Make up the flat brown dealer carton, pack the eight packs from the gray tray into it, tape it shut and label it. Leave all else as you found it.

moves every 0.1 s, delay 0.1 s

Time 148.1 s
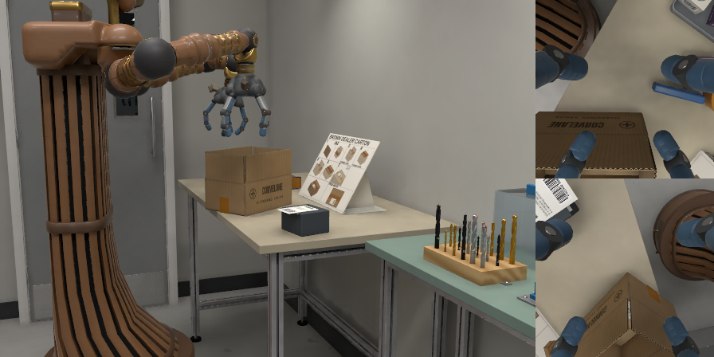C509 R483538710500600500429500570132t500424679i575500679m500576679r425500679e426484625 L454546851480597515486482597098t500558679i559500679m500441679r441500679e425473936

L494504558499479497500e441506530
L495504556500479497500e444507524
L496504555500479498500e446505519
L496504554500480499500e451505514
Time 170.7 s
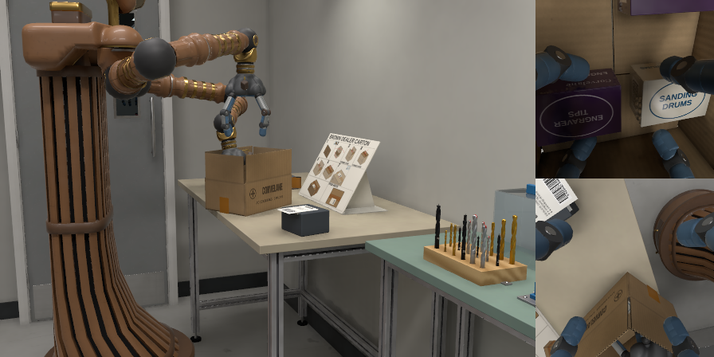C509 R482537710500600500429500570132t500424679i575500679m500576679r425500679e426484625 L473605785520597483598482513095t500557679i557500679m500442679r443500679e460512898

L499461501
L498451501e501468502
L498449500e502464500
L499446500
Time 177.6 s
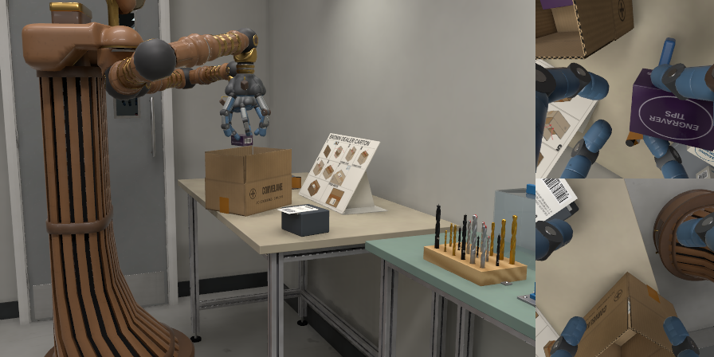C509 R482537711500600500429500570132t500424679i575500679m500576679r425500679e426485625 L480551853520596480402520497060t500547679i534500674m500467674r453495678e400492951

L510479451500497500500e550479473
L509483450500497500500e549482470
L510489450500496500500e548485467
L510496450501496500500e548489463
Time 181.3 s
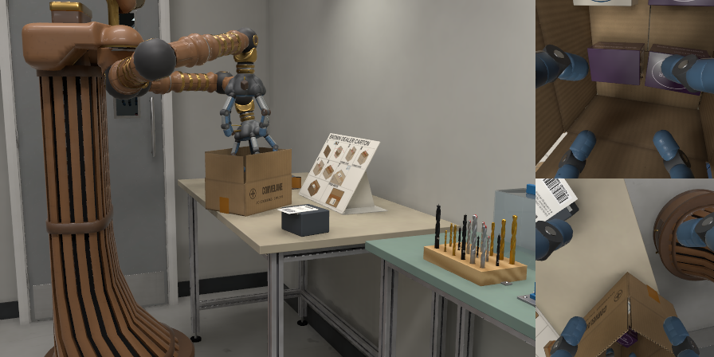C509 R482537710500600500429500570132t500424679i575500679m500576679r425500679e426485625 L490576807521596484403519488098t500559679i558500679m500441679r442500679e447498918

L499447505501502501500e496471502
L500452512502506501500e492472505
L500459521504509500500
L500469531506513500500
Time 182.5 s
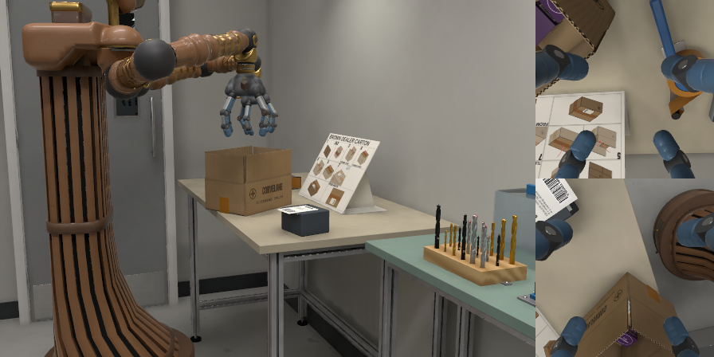C509 R482537710500600500429500570132t500424679i575500679m500576679r425500679e426485625 L491548853510600498417509555098t500559679i558500679m500441679r442500679e423478938

L500515554508522504500e482507512
L500518553508522504500e483503510
L500519552508522505500
L500520551507522506500
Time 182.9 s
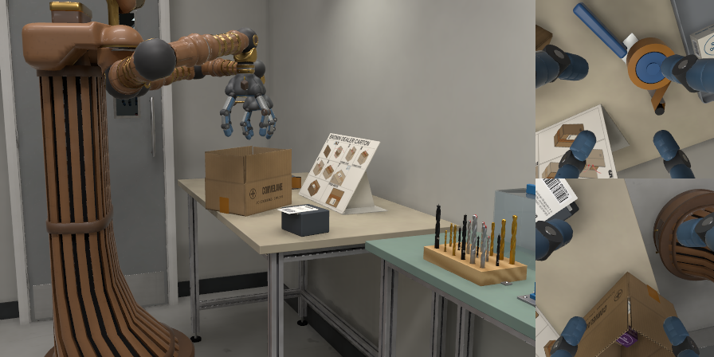C509 R482537710500600500429500570132t500424679i575500679m500576679r425500679e426485625 L491555877504600507441497580098t500559679i558500679m500441679r442500679e414480944

L500520551506522506500e488507507
L500520552506522506500e490504505
L500520552506522506500e492504504
L500521551506522507500e494504503
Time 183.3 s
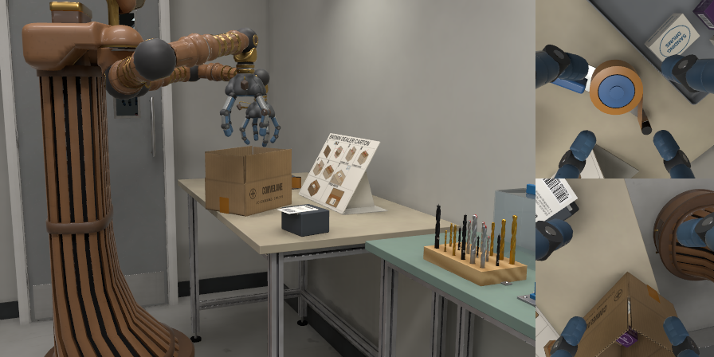C509 R482537710500600500429500570132t500424679i575500679m500576679r425500679e426485625 L491564900498599515472485595098t500559679i558500679m500441679r442500679e407483947

L500522550506522507500e496504502
L500524548505521508500e498509502
L500527546505521508500e503510500
L500531540504521508500e505510499
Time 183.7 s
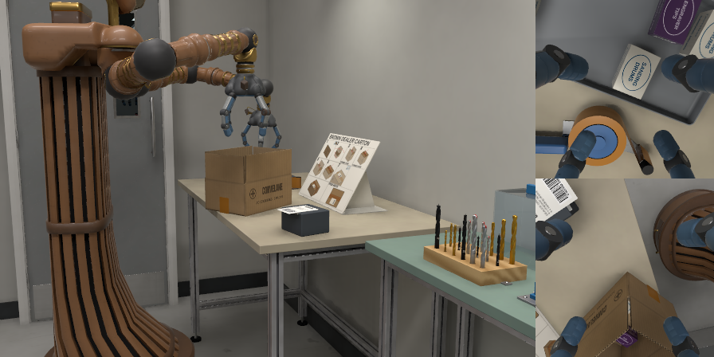C509 R482537710500600500429500570132t500424679i575500679m500576679r425500679e426485625 L492574921492597523507478597098t500559679i558500679m500441679r442500679e404485949

L500533535504520508500e507511498
L500533528504518507500
L500530521503515506500
L499518511502508503500
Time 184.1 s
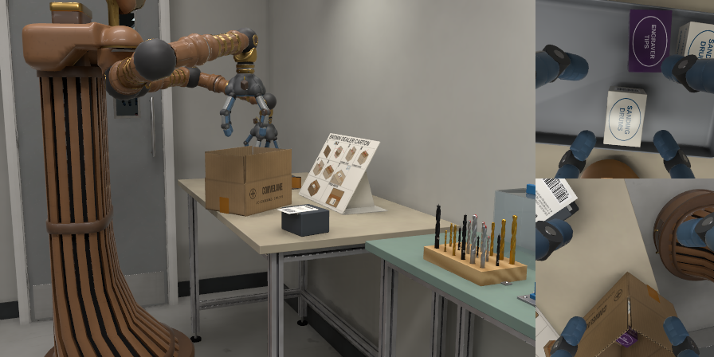C509 R482537711500600500429500570132t500424679i575500679m500576679r425500679e426485625 L492588936488595530537476590098t500559679i558500679m500441679r442500679e406490949

L499506503
hold
hold
hold
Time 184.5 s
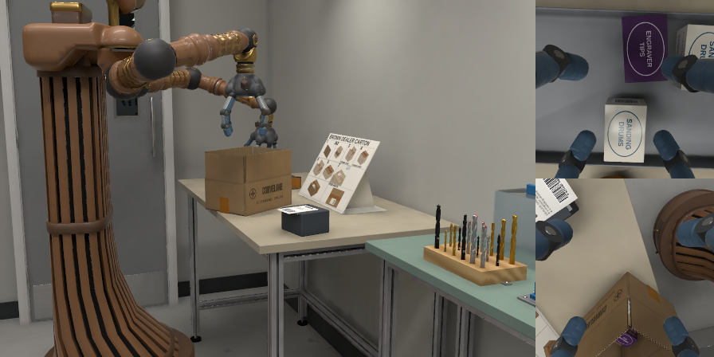C509 R482537711500600500429500570132t500424679i575500679m500576679r425500679e426485625 L492591938488594532542476588098t500559679i558500679m500441679r442500679e407492949

hold
L500499499
hold
hold
hold
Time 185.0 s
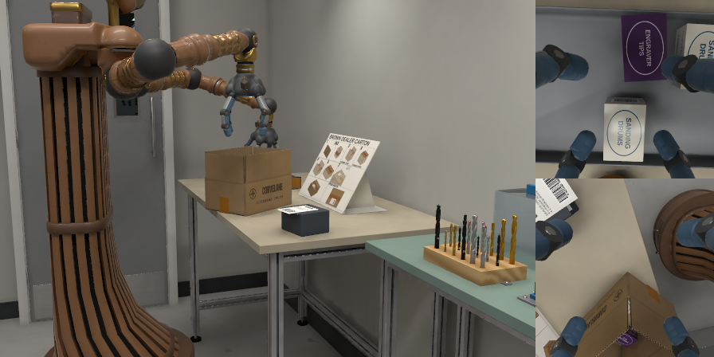C509 R482537711500600500429500570132t500424679i575500679m500576679r425500679e426485625 L492591938488594532541476588098t500559679i558500679m500441679r442500679e407492948

L499514499500502500500
L500529499500503500500t500497500i498500500m500502500r503500500
L500532499500502500500t500491500i492500500m500508500r509500500e509518496
L500525500500502500500t500488500i488500500m500512500r512500500
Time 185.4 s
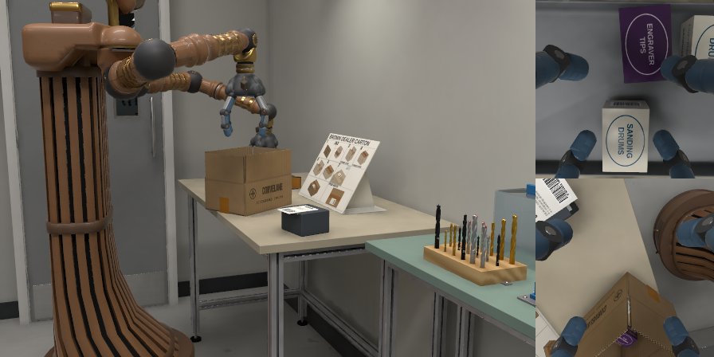C509 R482537710500600500429500570132t500424679i575500679m500576679r425500679e426485625 L492600938488594532544476587095t500557679i557500679m500442679r443500679e408496948

L499514500t500488500i488500500m500512500r512500500
L498504500t500494500i490500500m500499500r500499500
Lt500496500i495500500r498499500
Lt500498499i499500499m498504499r505498498
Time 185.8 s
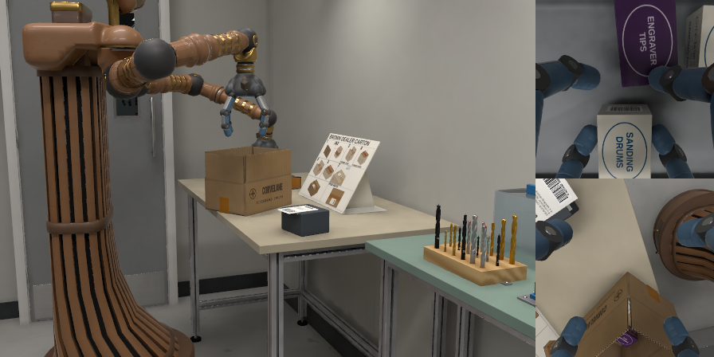C509 R482537711500600500429500570132t500424679i575500679m500576679r425500679e426485625 L493605938489594532545476586075t500544679i544500679m501449679r450501679e409500948

Lt500495498i496500498m499511498r511499497
Lt500492497i490500496m499517496r517499496
Lt500491497i488500496m498518495r518498495
hold
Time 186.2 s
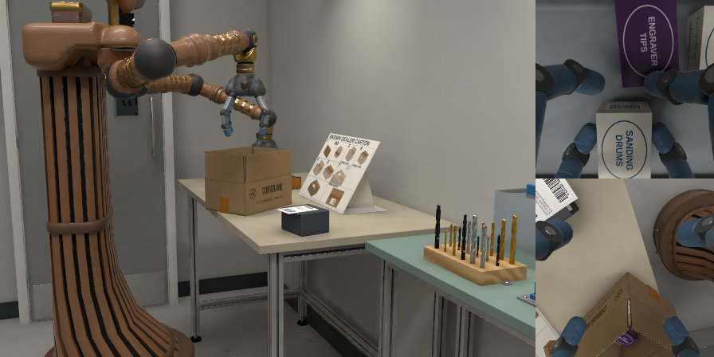C509 R482537711500600500429500570132t500424679i575500679m500576679r425500679e426485625 L493605938489594532545476586063t500537676i537500676m504454678r456505678e409500948

Lt500498499
Lt500508503i510500504m496502501r500496501
Lt500509504i511500505m495502502r500495502
Lm494503501r501494501
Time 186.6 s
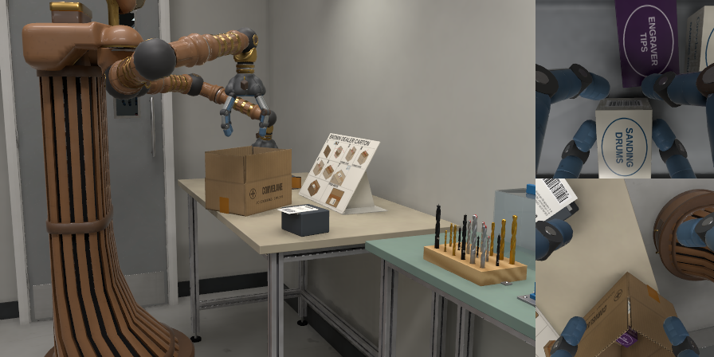C509 R482537711500600500429500570132t500424679i575500679m500576679r425500679e426485625 L492605938489594532545476586063t500538677i536500676m506455679r456506679e409500948

L499498499m493506500r503493500
Lm492507499r505492499
Lm492508498r506492499
L499499500m492509497r508491498
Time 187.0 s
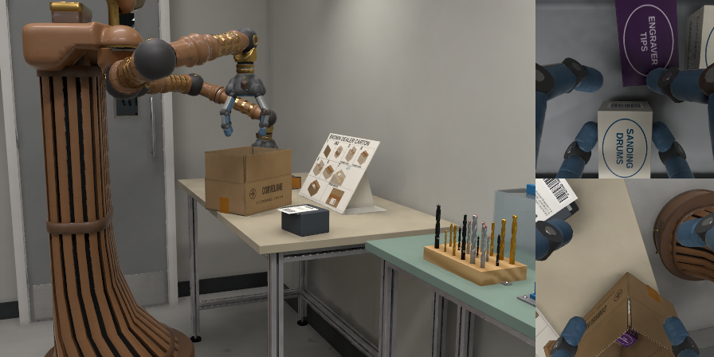C509 R482537711500600500429500570132t500424679i575500679m500576679r425500679e426485625 L492605938489594532545476586069t500542679i541500679m503453681r453503681e409500948

Lm492510497r509491497
L499490499m492511496r510491497
L499473496500499500500m491512496r511491496
L499460491500498499500m491513495r513490496
L498457484500497499500m490514495r514490495e503477498
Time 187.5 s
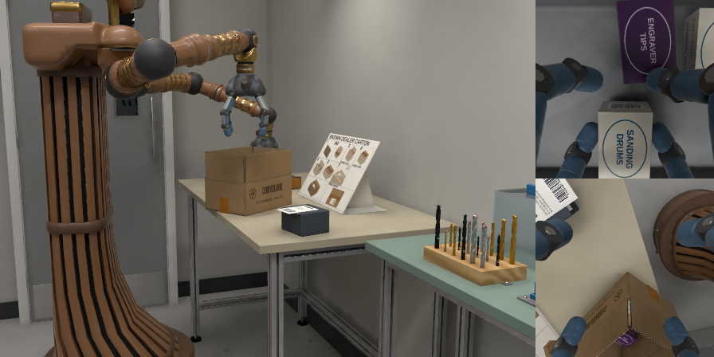C509 R482537711500600500429500570132t500424679i575500679m500576679r425500679e426485625 L493600937489594532544476586069t500542679i542500679m502454681r452502681e408497948

L498458476499496500500r515490495e506476496
L499460468498495500500m490515494r516489494e510481494
L499464461499494500500m489516494r516489494e514485492
L499468457499493500500r517488494e517485490
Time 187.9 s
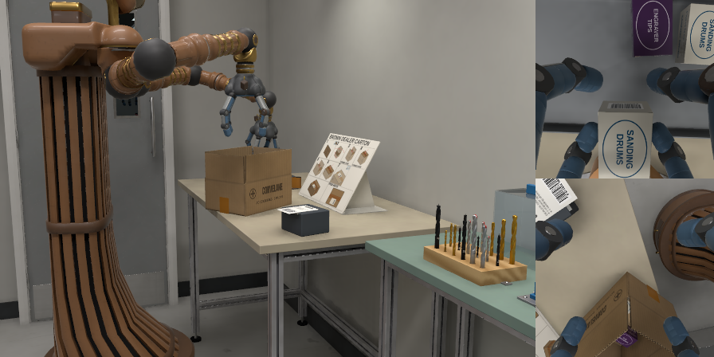C509 R482537711500600500429500570132t500424679i575500679m500576679r425500679e426485625 L492582927488595530539476589068t500542679i542500679m502454680r453502680e408487947

L499472453498493500500m488517494r518488494
L499474450498494500500m488518493r519487493
L499476449499494500500m487519493e525492485
L499477449499493500500r520487492e526490483
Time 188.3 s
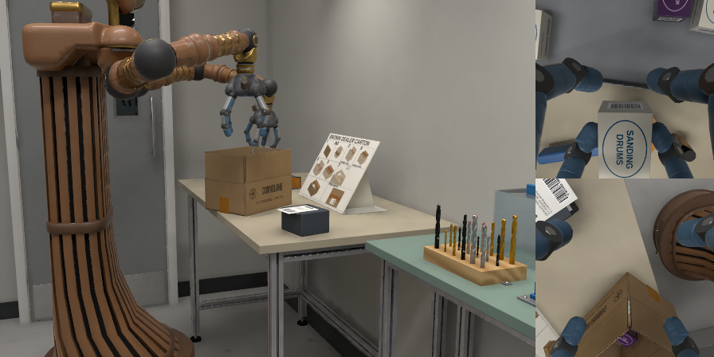C509 R482537710500600500429500570132t500424679i575500679m500576679r425500679e426485625 L492569907487595528530477593068t500542679i542500679m502454680r453502680e415481943

L499477449498493500500m486520492r521486492e526491482
L499477449498493500500m486521492r522486491e526492481
L498477449498493500500m486522491r523485491e526492480
L498477449498494500500m485522491e527493478
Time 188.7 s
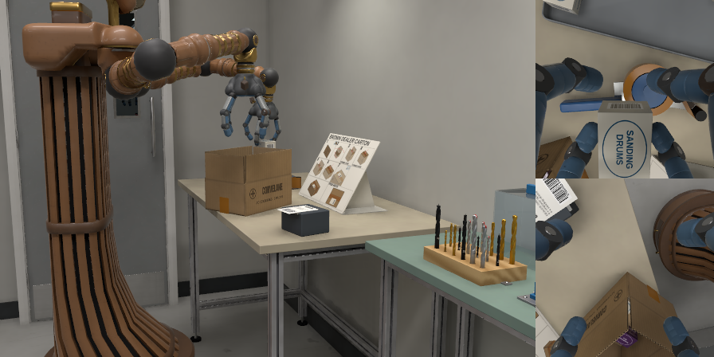C509 R482537710500600500429500570132t500424679i575500679m500576679r425500679e426485625 L491559885485596525520478595068t500542679i542500679m502454680r454502680e425476936

L498477449499494500500m485523491r524485491e527491476
L498477449499493500500m484524490r525484490e527493475
L499479449498493500500e527493473
L499482449498494500500m483525490r526483489e527494471
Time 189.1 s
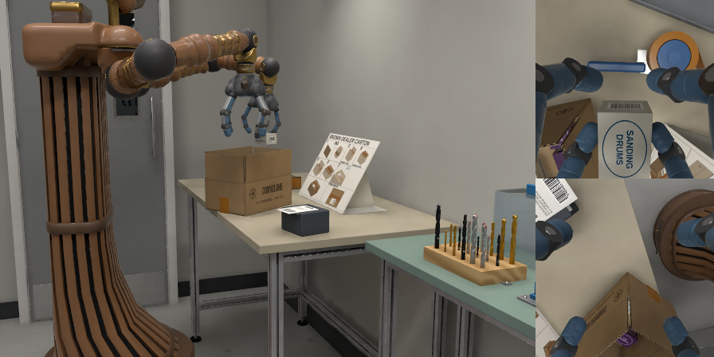C509 R482537710500600500429500570132t500424679i575500679m500576679r425500679e426485625 L491549862483596523510479597068t500542679i542500679m502454680r454502680e436472926

L498485449499494500500m483526489r527483489e527495469
L498489448499493500500e526496468
L498493447498493500500m482527489r528482488e526499466
L498497447498494500500m482527488r528482488e526502464
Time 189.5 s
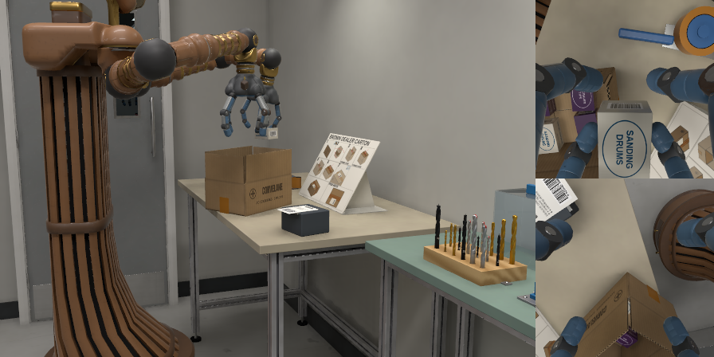C509 R482537710500600500429500570132t500424679i575500679m500576679r425500679e426485625 L491542838481596520500480598068t500542679i542500679m502454680r454502680e447468912

L498504451499495499500m482528488r529481487e524505466
L498513456499496499500m481529487r530481487e522510468
L498522464e519516473
L498532474499499500500m480530487r531480486e516521479
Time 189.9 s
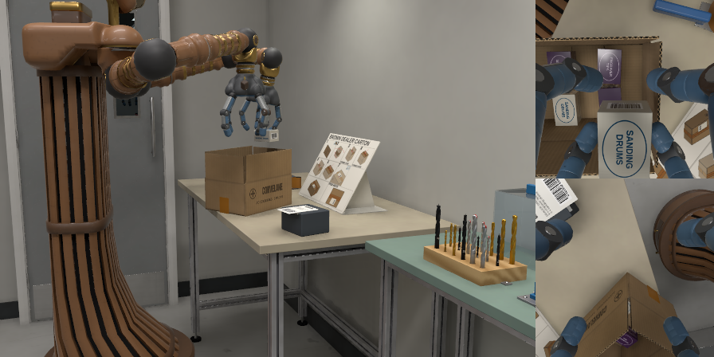C509 R482537710500600500429500570132t500424679i575500679m500576679r425500679e426485625 L490545816480596518492481598068t500542679i542500679m502454680r455502680e458469897

L499541484m480531486e512525487
L499548492r532480485e509528493
L498551497m479532485r532479485e507530496
L498552500499500499500m479533485r533479485e505529498
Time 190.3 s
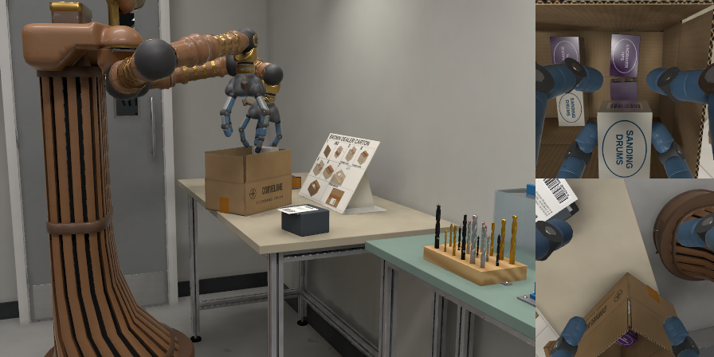C509 R482537710500600500429500570132t500424679i575500679m500576679r425500679e426485625 L490562807479596517492481598068t500542679i542500679m502454680r455502679e463479890

L498549501m479533484r533479484
L499544501m478534484r534478484
L499537501t500506500i506500500m478528485r528477485e503523496
L499530501t500511500i512500500m477522486r522477486e502518497
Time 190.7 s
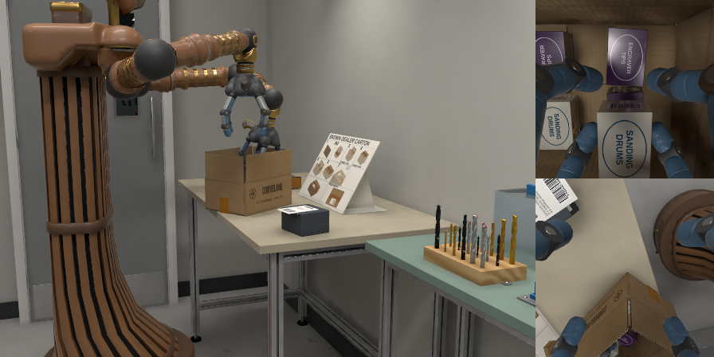C509 R482537710500600500429500570132t500424679i575500679m500576679r425500679e426485625 L490584807479596517492481598068t500542679i542500679m502454680r455502679e465492889

L499520501t500514500i514500500m476517488r516476488e501512498
Lm476515489r515477489
L499500501m479516490r515479490
Lm481517491r516481491
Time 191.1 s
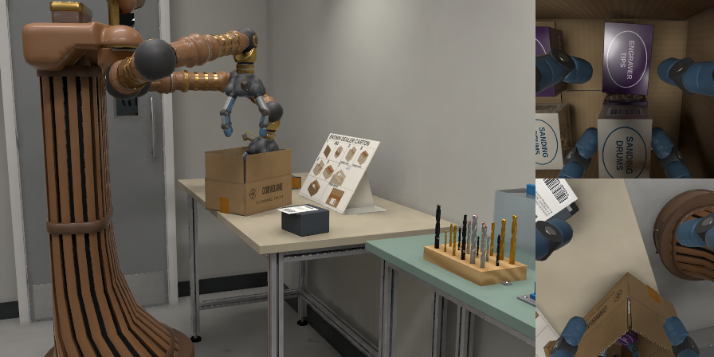C509 R482537710500600500429500570132t500424679i575500679m500576679r425500679e426485625 L490594807479596517491481598088t500556679i555500679m497449678r449497677e466497888

Lm483517492r517483492
Lr517483493
Lm484517493r517484493
Lm485517494r517485494
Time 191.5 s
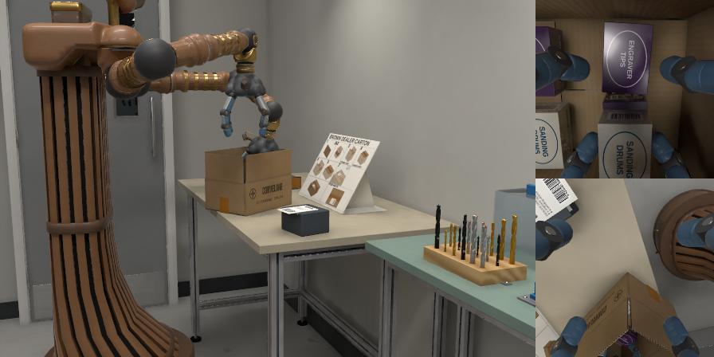C509 R482537710500600500429500570132t500424679i575500679m500576679r425500679e426485625 L490594807480597517491481598092t500557679i557500679m494446677r446494677e466497888

Lr517485494
Lm486516495r516486495
L499500502m487516495
Lr516487496
Lm488516496r515488496
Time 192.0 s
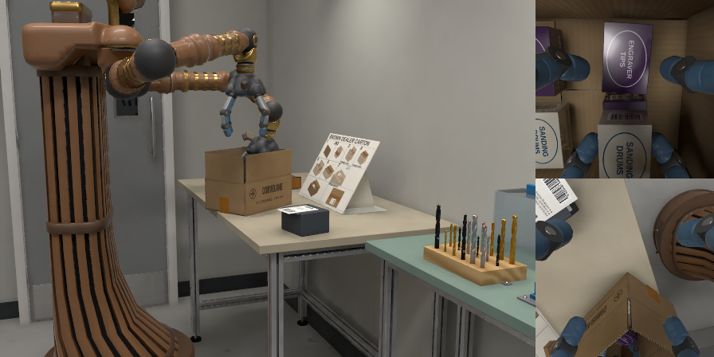C509 R482537710500600500429500570132t500424679i575500679m500576679r425500679e426485625 L490594807480597516491482598093t500557679i557500679m493445677r445493677e466497889

Lt500502500i503500500m489513497r513489497
L498500501t500508500i509500500m490506498r506489498
L497500502t500508500m490504498r503490499
L497500502m491502499r502491499
L497500502m492502499r501492499
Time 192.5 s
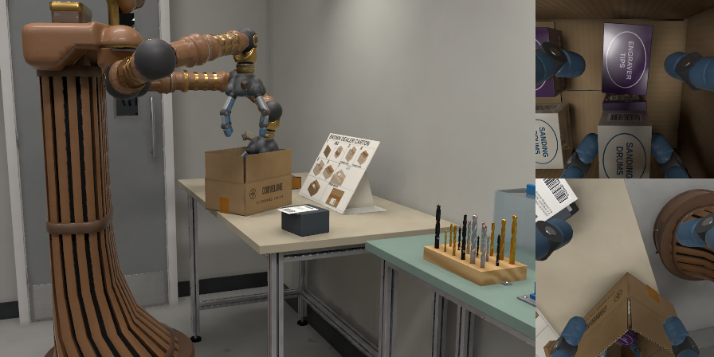C509 R482537710500600500429500570132t500424679i575500679m500576679r425500679e426485625 L490594807480597516491482598102t500564679i563500679m492443678r443492678e466497889

Lm494501499r500494499
L498501502m496501499r500496499
L497501502m498500500r499498500
Lm499500500r499499500
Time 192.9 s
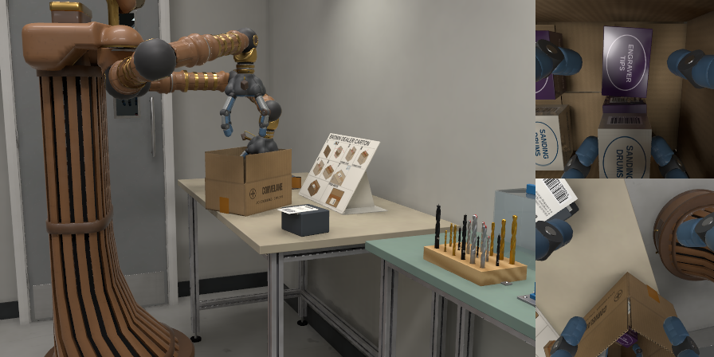C509 R482537710500600500429500570132t500424679i575500679m500576679r425500679e426485625 L489594808480597516491482598106t500565679i565500679m490440678r440490678e465497890

Lm501499500r498501500
L498500501m502499500r498502500
Lm503498501r498503501
Lm508497501r497508501
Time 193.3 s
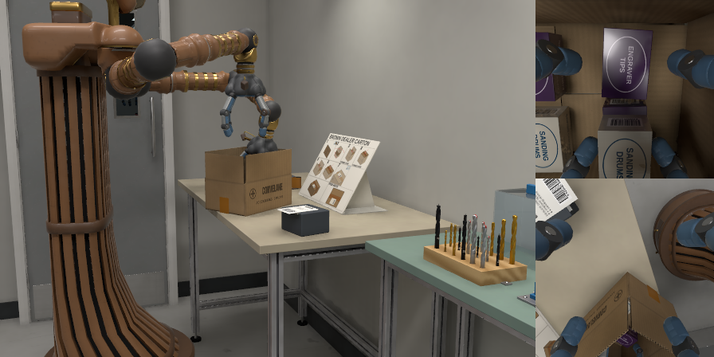C509 R482537710500600500429500570132t500424679i575500679m500576679r425500679e426485625 L489594808480597516491482598108t500565679i565500679m491438678r437491678e465497890

L499496501t500502500i502500500m508495501r496508501
L499480501t500503500i503500500m505495500r495505500
L499463501i503500500m502496500e499480501
L498452501r498501500e498472501
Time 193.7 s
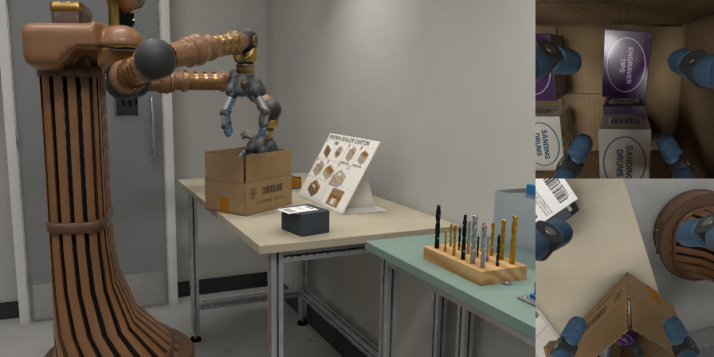C509 R482537710500600500429500570132t500424679i575500679m500576679r425500679e426485625 L489590808480597516491482598114t500567679i567500679m499434679r433499679e465495890

L499448501e497471501
L498447503e496474502
L497447505e494475505
L495451510500501501500e492474507
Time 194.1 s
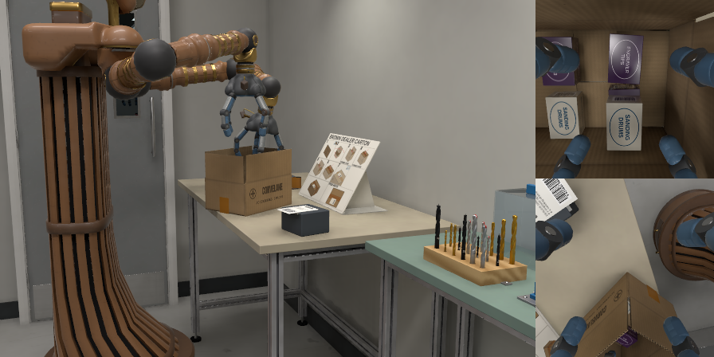C509 R482537710500600500429500570132t500424679i575500679m500576679r425500679e426485625 L489568808481597516491482598117t500568679i568500679m500432679r431500679e463482892

L492457517500503501500t500497500i497500500m500503500r503500500e489476512
L488467527501504501500t500495500i495500500m500505500r508500500e485482520
L484476535501505501500t500495500i495500500m500505500r505500500e481487527
L481486543501505501500t500495500i495500500m500505500r505500500e477492533
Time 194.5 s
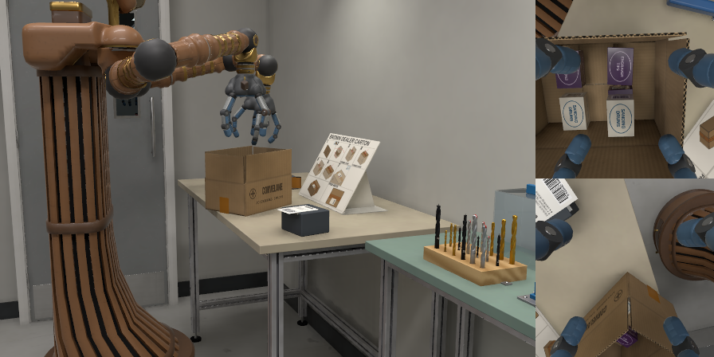C509 R482537710500600500429500570132t500424679i575500679m500576679r425500679e426485625 L486550816481597517495482598112t500566679i566500679m500434679r434500679e457471899

L478494549501506501500t500495500i495500500m500505500r505500500e473496537
L477499551501507501500t500498500i497500500m500503500r503500500e470499538
L476501551501507501500t500494499i492500499m500508499r509500499e467500538
L477502551501506501500t500498500i498500500m500502500r502500500e465501536
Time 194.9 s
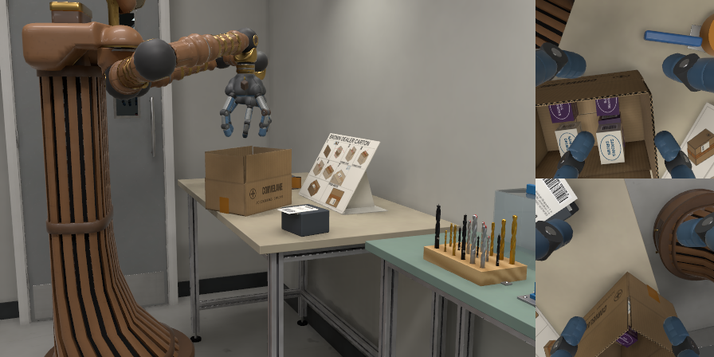C509 R482537710500600500429500570132t500424679i575500679m500576679r425500679e426485625 L477546836483597520505481598101t500560679i561500679m500439679r440500679e444468916

L477502550501506501500t500499500e463502535
L477505550502507501500t500502500r497500500e462505534
L477509550502507501500e461506531
L478514548502506501500e461507528
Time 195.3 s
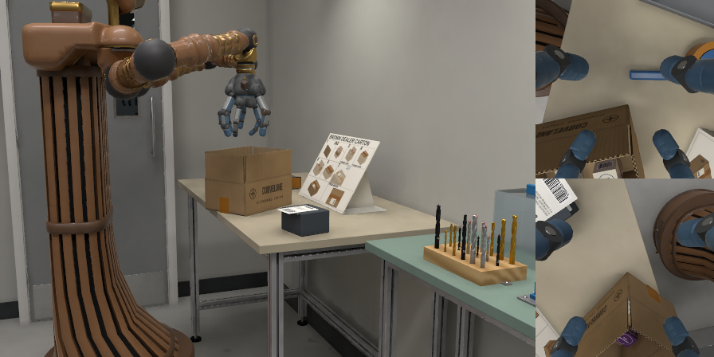C509 R482537710500600500429500570132t500424679i575500679m500576679r425500679e426485625 L467548858484596522515480597097t500558679i558500679m500442679r442500679e427469933

L478517547502506501500e460508526
L479520546501507501500e460511523
L479523545501507501500
L479525545502506500500
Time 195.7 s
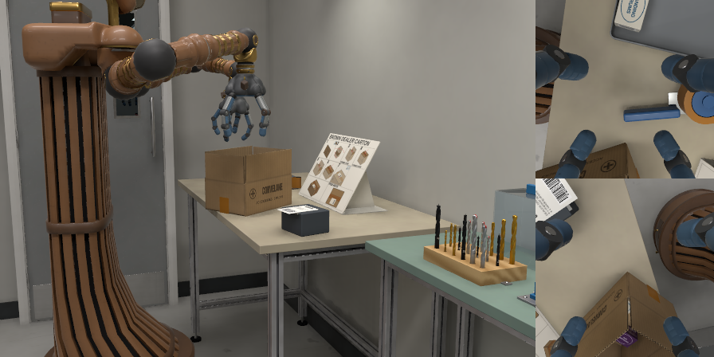C509 R482537710500600500429500570132t500424679i575500679m500576679r425500679e426485625 L458555879486596525525479595098t500559679i558500679m500442679r441500679e408473945

L479525545502506500500e458510516
L479525544502507501500
L480525543502507501500
L482529540501506500500
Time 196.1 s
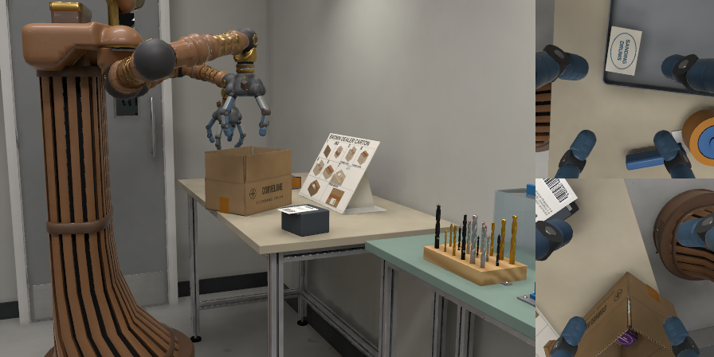C509 R482537711500600500429500570132t500424679i575500679m500576679r425500679e426485625 L450567899487595528535478591098t500559679i558500679m500442679r441500679e388478953

L483532536501506500500
L485534531502506500500e476512504
L488533525502506500500
L491529518502505500500
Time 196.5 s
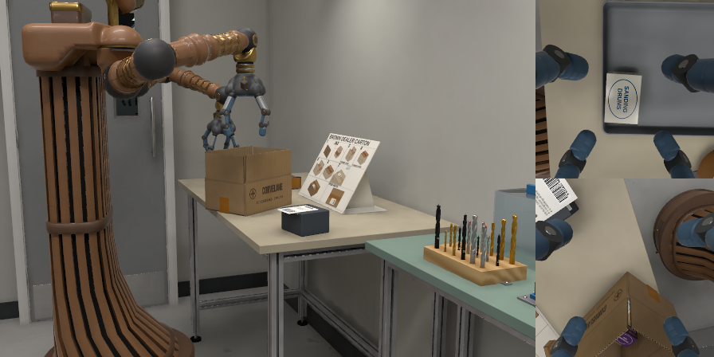C509 R482537711500600500429500570132t500424679i575500679m500576679r425500679e426485625 L442581916489595530544477587098t500559679i558500679m500442679r441500679e372485957

L494524512501503500500
L497514506
hold
hold
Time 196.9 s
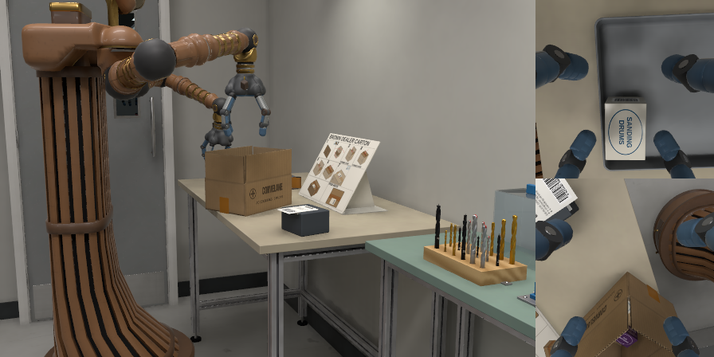C509 R482537711500600500429500570132t500424679i575500679m500576679r425500679e426485625 L440591922489594532548477584098t500559679i558500679m500442679r441500679e368489957

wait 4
L499499499
hold
hold
hold
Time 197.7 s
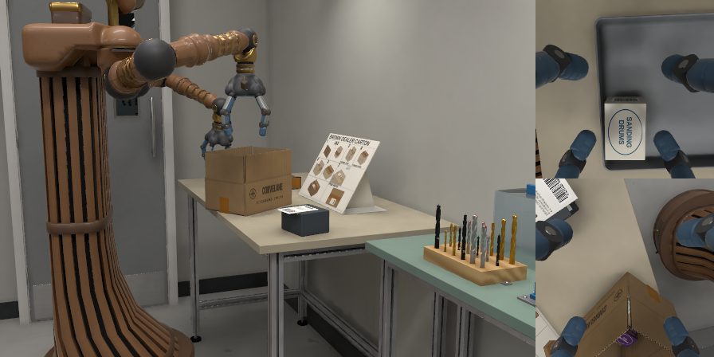C509 R482537711500600500429500570132t500424679i575500679m500576679r425500679e426485625 L440591922490594532548476584098t500559679i558500679m500442679r441500679e368489957

L499515500
L499530500t500497500i497500500m500503500r502500500
L500532499t500492500i491500500m500509500r508500500
L500525500t500488500i488500500m500512500r512500500
